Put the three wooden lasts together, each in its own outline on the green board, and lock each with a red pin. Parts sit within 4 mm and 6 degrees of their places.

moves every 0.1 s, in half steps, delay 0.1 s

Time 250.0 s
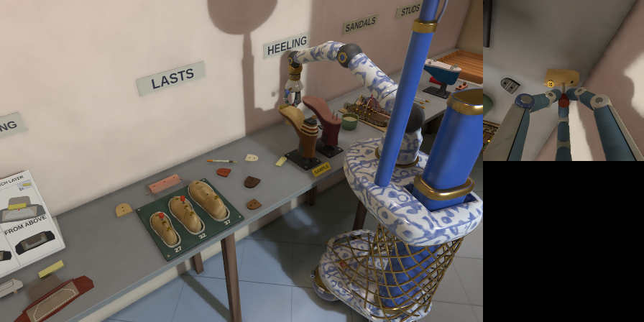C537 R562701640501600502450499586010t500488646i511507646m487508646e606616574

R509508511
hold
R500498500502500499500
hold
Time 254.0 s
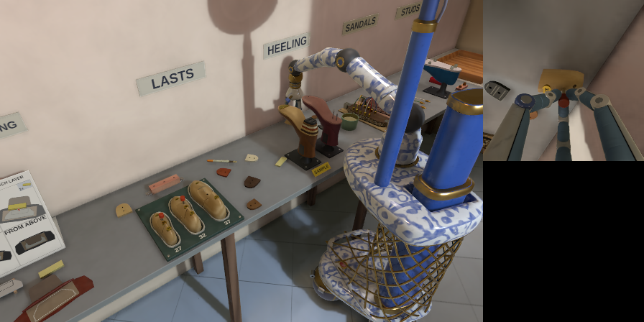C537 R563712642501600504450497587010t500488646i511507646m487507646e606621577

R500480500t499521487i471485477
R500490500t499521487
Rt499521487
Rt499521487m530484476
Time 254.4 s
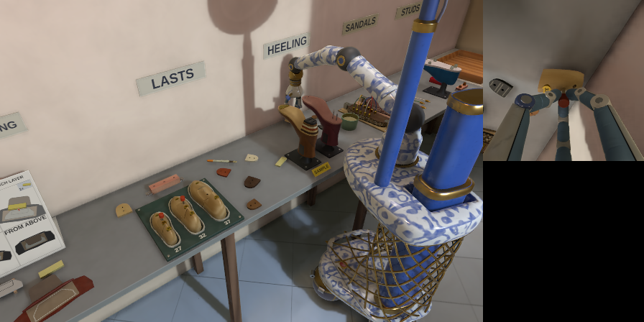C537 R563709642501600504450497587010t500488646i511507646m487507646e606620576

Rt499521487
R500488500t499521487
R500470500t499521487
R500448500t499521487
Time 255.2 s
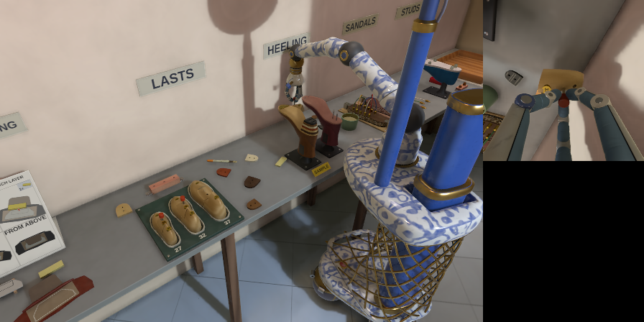C537 R563690642501600504450497587010t500488646i511507646m487508646e608614574

R500422500t499521487
R500438500t499521487
R500456500t499521487
R500474500t499521487
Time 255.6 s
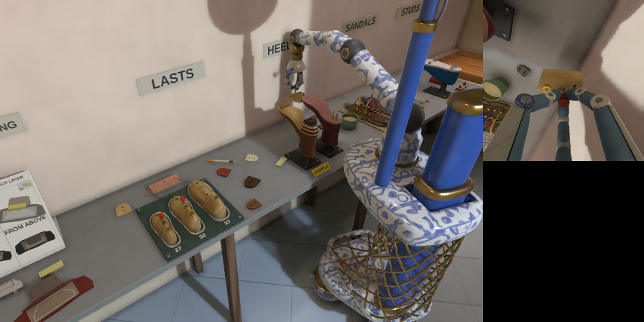C537 R563675642502600504450497587010t500488646i511507646m487508646e608611572

Rt499521487
Rt499521487
Rt499521487
Rt499521487
R500498500t498521487 B498502500
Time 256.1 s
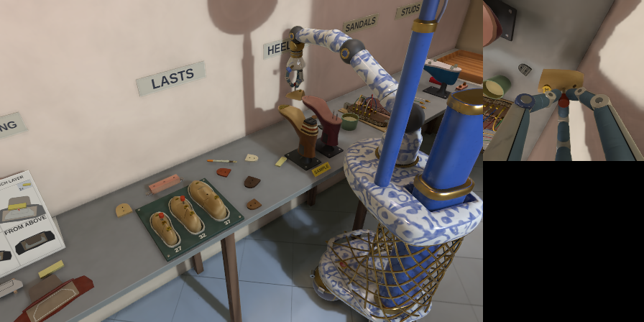C537 R563673642502600504450497587010t500488646i511507646m487508646e608611572

Rt498521487 B491507500
Rt498521487 B482514500
Rt498521487 B476520500
R501498497t498521487 B474521500
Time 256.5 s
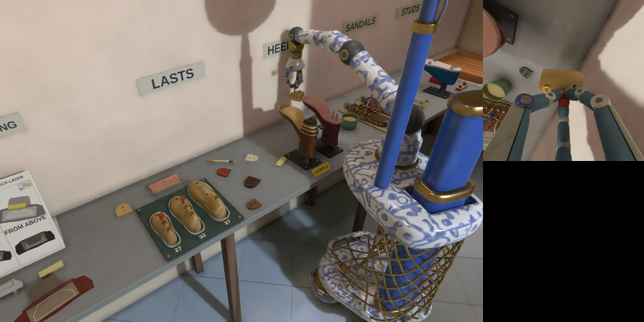C537 R561673638502600504450498587010t500488646i511507646m487508646e606611568

Rt498521487 B477519500
Rt498521487 B484513500
Rt498521487 B493506500
Rt498521487 B499503500
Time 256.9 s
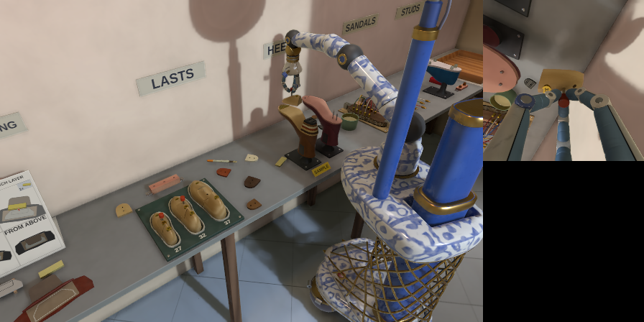C537 R556672625502600504450497587010t500488646i511507646m487508646e601611556

Rt498521487 B499505500
Rt498521487 B496511500
Rt498521487 B494516500
Rt498521487 B493520500
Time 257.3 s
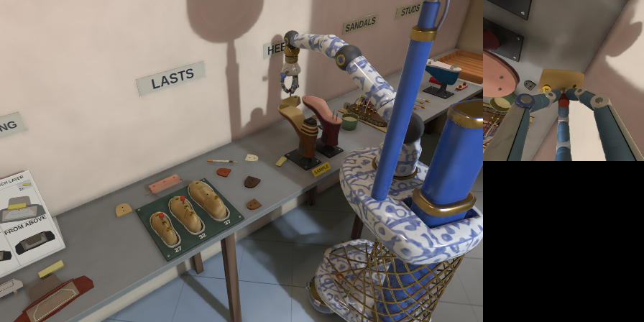C537 R554673624502600504450498587010t500488646i511507646m487508646e599611555

Rt498521487 B492524500
Rt498521487 B490528500
Rt498521487 B489532500
Rt498521487 B488535500
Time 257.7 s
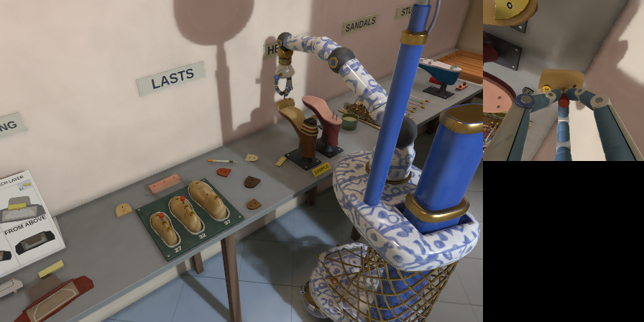C537 R545673618502600504450498587010t500488646i511507646m487508646e590611548

Rt498520487 B487538500
Rt498520487 B486540500
Rt498521487 B485541500
Rt498521488m530483476 B485543500
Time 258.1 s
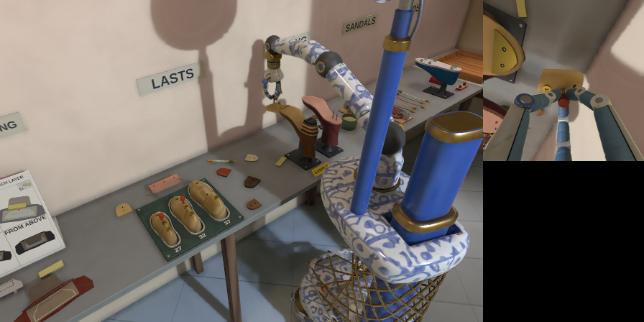C537 R529673607502600504450498587010t500488646i511506646m487507646e572611535

Rt498521488 B485544500
Rt498521488 B485545500
Rt498521487 B484545500
Rt498521487m531483475 B484544500
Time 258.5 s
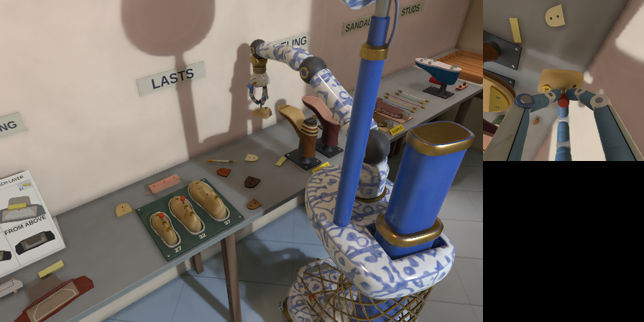C537 R514673596502600504450498587010t500487646i511506646m487507646e559611527

Rt498521487 B485543500
Rt498521487 B486542500
Rt498521487m530484476 B486540500
Rt498521487 B487537500
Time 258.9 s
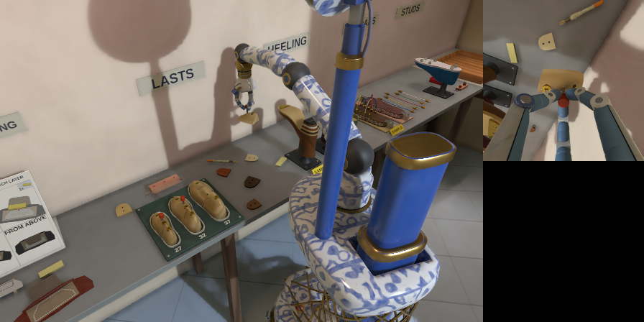C537 R498673585502600504450498587010t500487646i511506646m487507646e543611515

Rt498521487 B488534500
Rt498521487 B489531500
Rt498521487 B490528500
Rt498521487 B491524500
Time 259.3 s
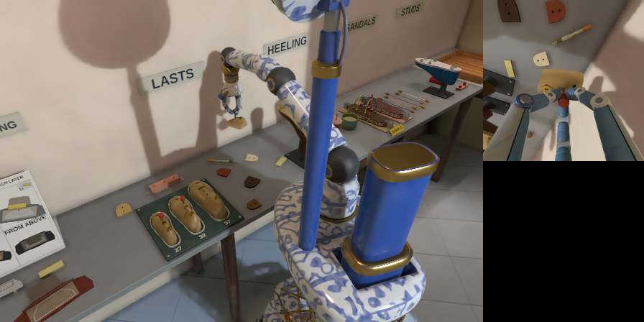C537 R485673575502600504450498587010t500488646i511506646m487507646e529611506

Rt498521487 B493520500
Rt498521487 B495516500
Rt498521487 B496511500
Rt498521487 B497507500
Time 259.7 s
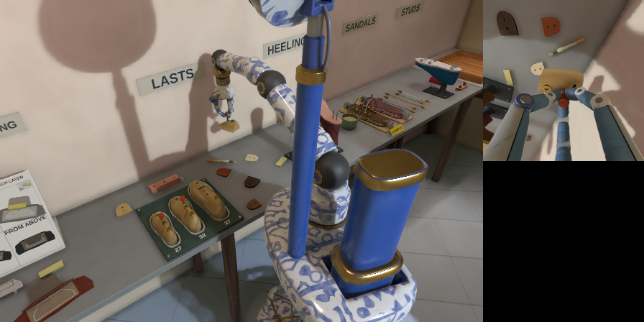C537 R477673569502600504450497587010t500488646i511506646m487507646e521611500

Rt498521487
Rt498521487
Rt498521487
Rt498521487
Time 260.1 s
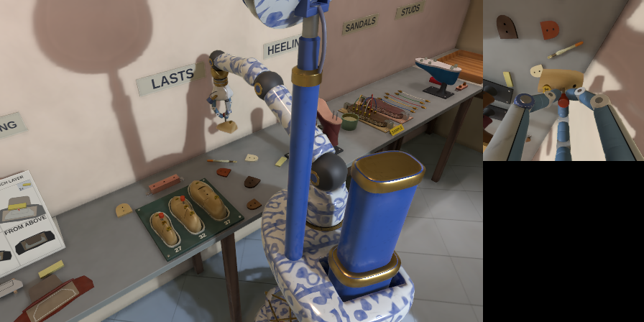C537 R475673568502600504450498587010t500488646i511506646m487507646e520611499

Rt498521487
Rt498521487
Rt498521487m530483475
Rt498521487
Rt498521488m530484476
Rt498521487
R499500494t498521487
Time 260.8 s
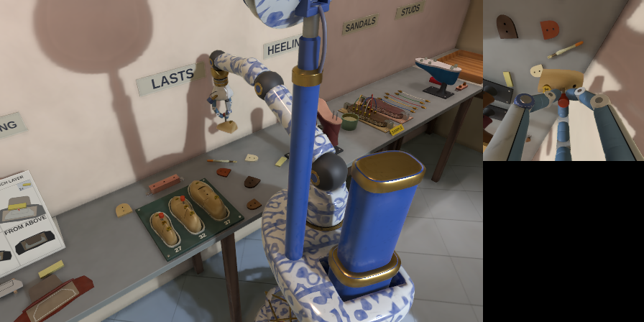C537 R475673568502600504450498587010t500488646i511506646m487507646e520611499

R495504480500502500500t498521488
R489508460t498521488
R483512443500504500500t498521488
R478516430500508500500t498521487
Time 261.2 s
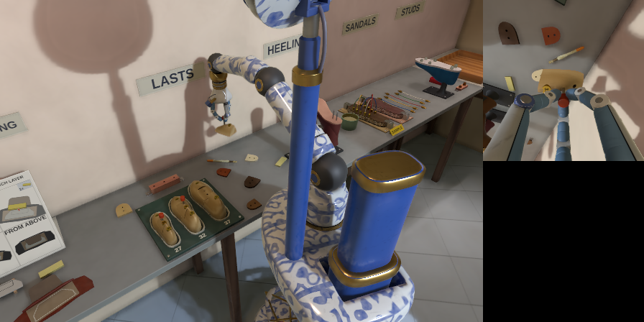C537 R474674562502600504451497587010t500487646i511506646m487507646e520606496

R473522414500510500500t498521487
R470524400498512501500t498521488
R467526392498514501500t498521488
R466528390498516501500t498521488
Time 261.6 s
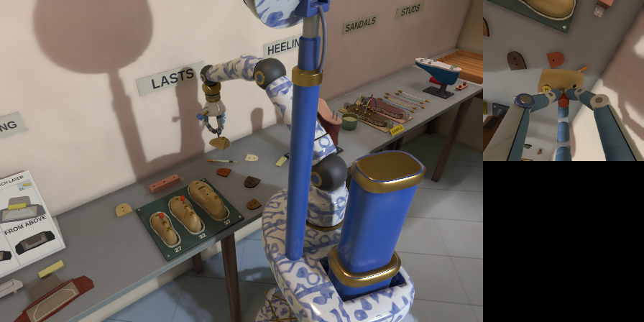C537 R467680543502600504459497591010t500487646i511506646m487507646e520596485

R465528388497518499500t498521487
R467528387497518499500t498521487
R466528390500516500500t498521487
R467526395500514500500t498521488
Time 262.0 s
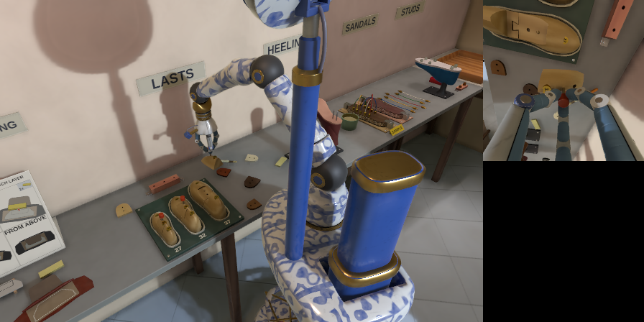C537 R460687518503600503471498596010t500487646i511506646m487507646e517589474

R472524403497512499500t498521488
R474520416497510499500t498521488
R478518430498508501500t498521487
R483514443t498521487
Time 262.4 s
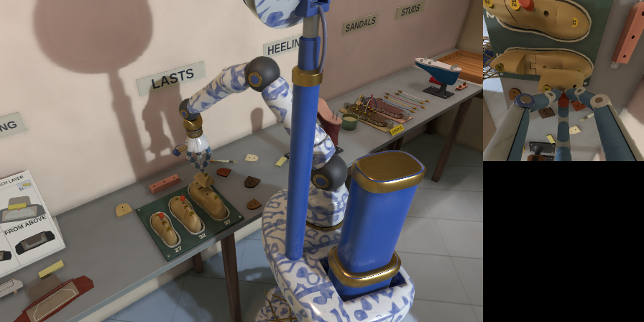C537 R453692498503600502479498598010t500487646i511506646m487507646e513587465

R488510459500502500500t498521487
R492506470500502500500t498521487
R495504484t498521488
Rt498521488
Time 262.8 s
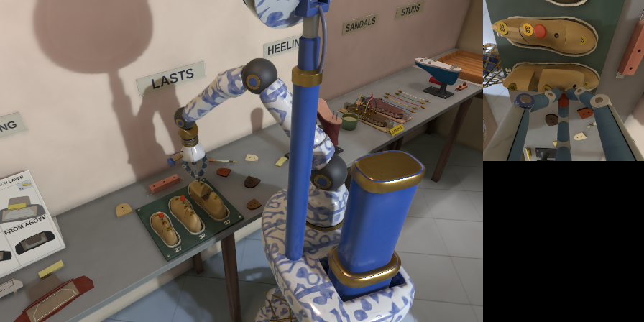C537 R451694490503600502481498598010t500487646i511506646m487507646e511587461

Rt498521487
Rt498521487
R503498501t498521487i471486477
R510498497t498521487
R516500495500502500500t498521487
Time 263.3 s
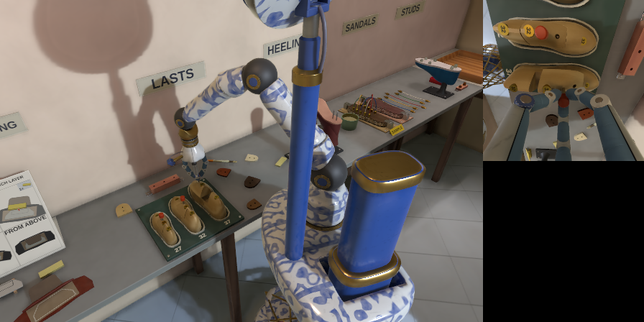C537 R451694489503600502481498598010t500487646i511506646m487507646e511586461

R521502492499504498500t498521487
R524502493t498521487
R522506494500502500500t498521487
R518510494500502500500t498521487
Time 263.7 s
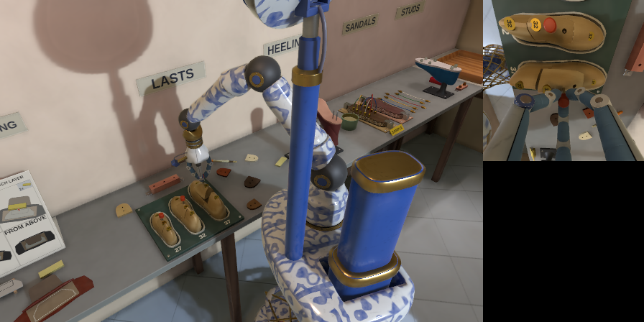C537 R455695488503600502483499599010t500488646i511506646m487507646e513585460

R511512496t498521487
R506514499t498521487
R502514499t498521487
R500512500t498521487
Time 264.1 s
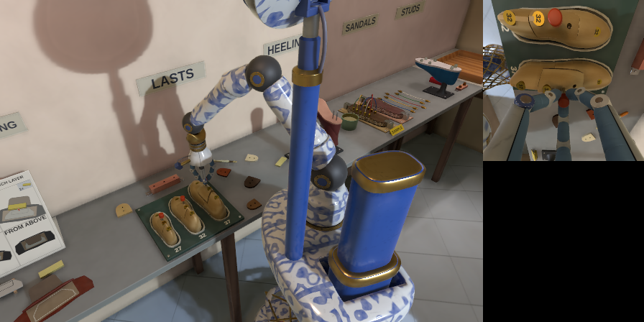C537 R458698487503600502484499599010t500488646i511506646m487507646e514585460

R500510500t498521487
R500506500t498521488
Rt498520488m529484477
Rt498520488
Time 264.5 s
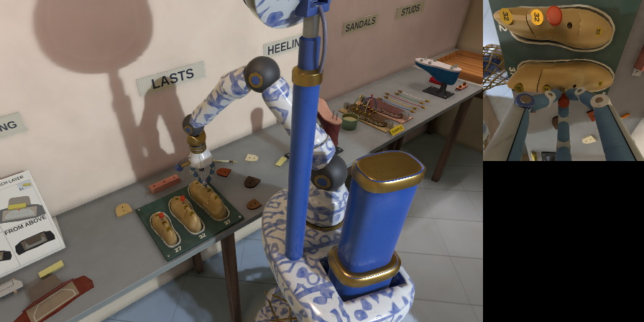C537 R457699487503600502484499599010t500488646i511506646m487507646e513586460

R500502500t498520488
Rt498520488
R500504500t498520488
R502508499t498520488
R502512499t498520488
R502514499t498520488
R502512499t498520488
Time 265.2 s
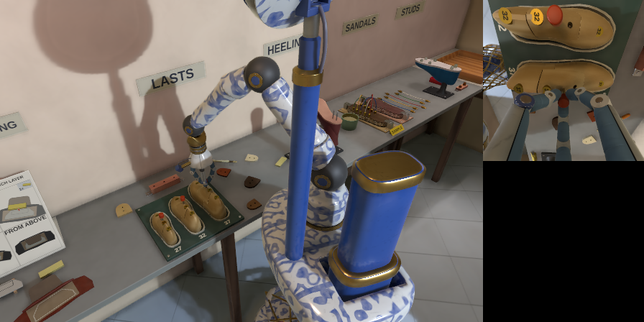C537 R458700487503600502484499599010t500488646i511506646m487507646e512586460

Rt498520488
Rt498520488
Rt498520488i472486478
Rt498520488
Rt500498498i496498496m506497495
Rt500492497i506504499m494504499
